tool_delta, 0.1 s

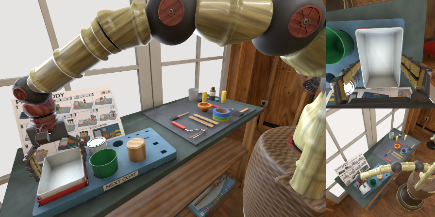R -365 368 395, -1 100 0, -85 0 -53, 121. Base. Camera 1278, -2 38 93, 100 4 0

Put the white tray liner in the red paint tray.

R500500500500500500511
